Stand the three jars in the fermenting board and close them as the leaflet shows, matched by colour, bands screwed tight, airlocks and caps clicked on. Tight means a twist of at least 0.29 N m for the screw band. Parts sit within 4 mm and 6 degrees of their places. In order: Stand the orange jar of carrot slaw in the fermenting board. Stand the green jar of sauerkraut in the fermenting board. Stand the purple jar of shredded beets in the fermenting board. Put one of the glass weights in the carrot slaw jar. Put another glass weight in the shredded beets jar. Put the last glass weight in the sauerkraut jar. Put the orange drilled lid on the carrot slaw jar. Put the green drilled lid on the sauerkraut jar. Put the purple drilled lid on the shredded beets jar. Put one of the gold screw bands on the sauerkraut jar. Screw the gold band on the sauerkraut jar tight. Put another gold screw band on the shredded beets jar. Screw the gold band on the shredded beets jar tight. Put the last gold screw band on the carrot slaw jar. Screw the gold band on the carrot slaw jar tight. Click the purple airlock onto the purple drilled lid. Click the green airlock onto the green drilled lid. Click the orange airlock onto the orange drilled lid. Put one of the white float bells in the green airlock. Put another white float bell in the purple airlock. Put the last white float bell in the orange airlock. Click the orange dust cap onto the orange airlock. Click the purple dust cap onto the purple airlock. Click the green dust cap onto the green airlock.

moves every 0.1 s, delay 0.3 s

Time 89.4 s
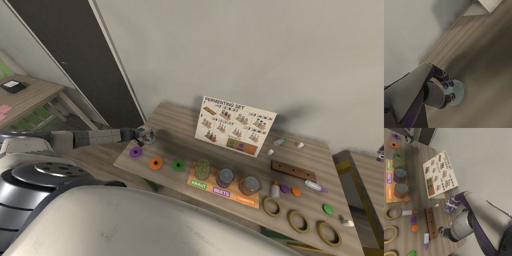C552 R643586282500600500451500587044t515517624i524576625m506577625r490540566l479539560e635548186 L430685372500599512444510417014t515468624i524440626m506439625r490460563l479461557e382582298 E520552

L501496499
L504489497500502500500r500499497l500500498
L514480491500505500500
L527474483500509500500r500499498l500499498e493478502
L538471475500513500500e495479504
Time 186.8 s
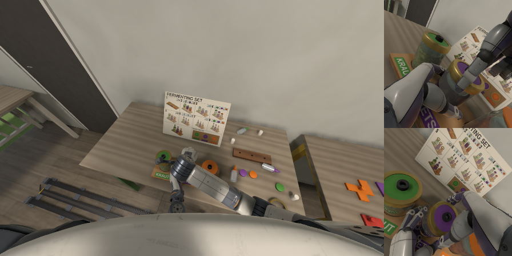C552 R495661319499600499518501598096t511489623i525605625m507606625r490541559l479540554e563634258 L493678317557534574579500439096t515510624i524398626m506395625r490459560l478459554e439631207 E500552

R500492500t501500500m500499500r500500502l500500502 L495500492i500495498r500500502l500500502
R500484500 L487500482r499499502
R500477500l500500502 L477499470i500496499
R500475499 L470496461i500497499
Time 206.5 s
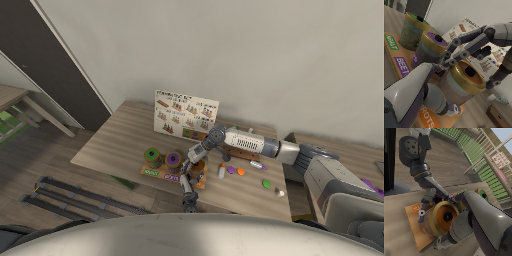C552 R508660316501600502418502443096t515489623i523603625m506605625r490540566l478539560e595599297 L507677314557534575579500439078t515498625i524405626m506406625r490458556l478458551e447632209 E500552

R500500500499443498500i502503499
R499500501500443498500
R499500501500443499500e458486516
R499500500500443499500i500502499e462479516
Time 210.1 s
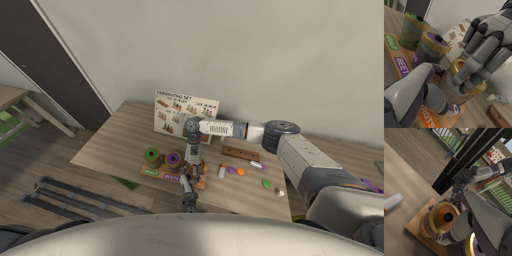C552 R508661316502600500466501406081t515499625i524595626m506596625r490542556l478542551e580592308 L507677314557534574579500439078t515498625i523405626m506406625r490458556l478458551e447632209 E500552

R501500500502558501500e547502472
R501500500502557501500
R501500500502555501500e532515464
R500500500502554501500e521537450
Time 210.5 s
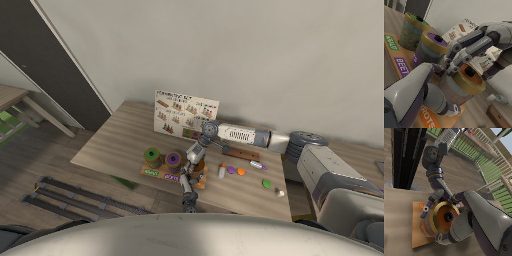C552 R508661316502600500414501448081t515500625i524596626m506596625r490543556l478542551e598594298 L506677314557534574579500439078t516498625i523405626m506406625r490458556l478458551e446632209 E500552

R501500500502554500500e509546445
R501500500502556499500
R501500501502557499500
R501500501502558500500
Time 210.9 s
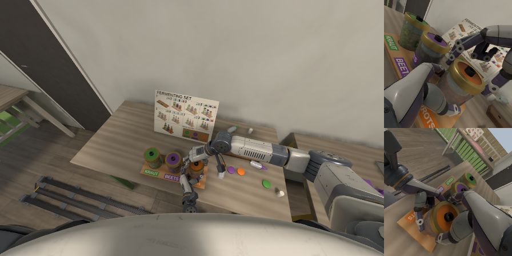C552 R508661316500600500402500519081t515500625i524596626m506596625r490543556l478542551e607605281 L506677314557534574579500439078t516498625i523405626m506406625r490458556l478458551e446632209 E500552

R501500501502558500500
R501500501501558500500
R501500501501558499500
R501499501501545499500t500529499i499485501m499483499
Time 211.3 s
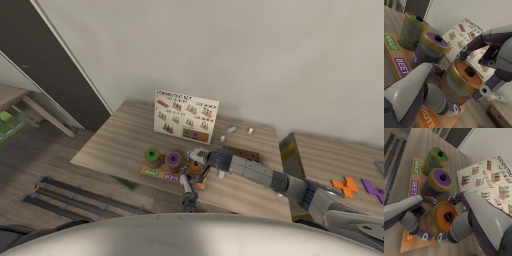C552 R508661316500600501451500587081t516500625i524596626m507596625r490543556l478542551e599621264 L506677314557534574579500439078t516499625i523405626m506406625r490458556l478458551e446632209 E500552

R501499500501524499500 Lt502468498i499516501
hold
hold
hold
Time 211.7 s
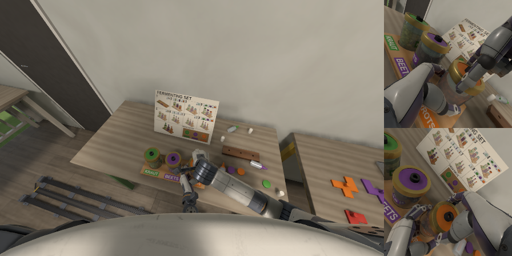C552 R508661316501600501499499600081t516500625i524595626m507596625r490543556l478542551e582632254 L507677314557534574579500439078t515499625i523406626m506406625r490458556l478458551e447632209 E500552

R501499500501514500500t499528499i498486501e485505498
R501500501501526500500
R500500500501522500500
R501499500500510499500t501528499i498488501m499485499
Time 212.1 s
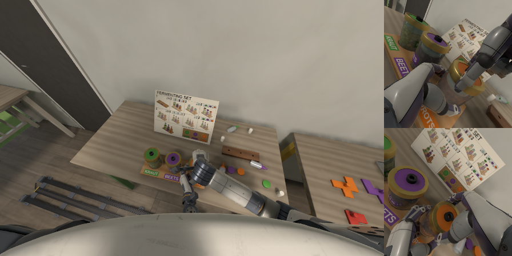C552 R508661316501600501505499600081t516499625i525595626m507596625r490543556l478542551e579632254 L506677314557534574579500439078t515499625i524406626m506406625r490458556l478458551e446632209 E500552

Rt505527500
Rt506526500 Lt502467497
Rt506526500
R501500500500508500500 L500501499
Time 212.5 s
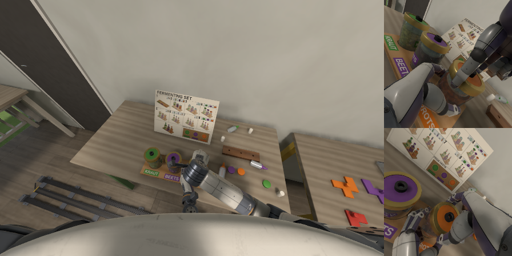C552 R508661316501600501525499597081t512499624i525595626m508596625r490543556l478542551e573634252 L507677314558534574579500438078t515499625i524406626m506406626r490458556l478458551e447632209 E500552

R501500500500522500500t506525500i497489501m498485499 Lt503468498
R501499500500526500500 Lt503470498i498515501m499516499
R501499499500517500500t510525500 Lt503472499i498514501
R501500500500507500500 Lm499515499
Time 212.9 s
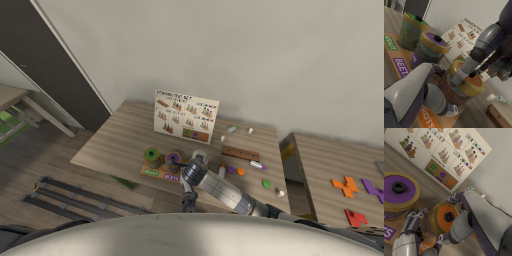C552 R508661316501600501540499592081t511499624i526595626m508596625r490543556l478542551e569635251 L507677314558534574579500438078t514499625i524405626m507406626r490458556l478458551e446632209 E500552

R501499500t512524500m499487499 Lt503473499i499513501
Ri496489501
R499499500500501500500t509517501i497492501m499491500 Lt502479500i499510501m500511500
R499499500500499500500t502506501i499497500m500497500 L500500499t501493500i500504500m500504500
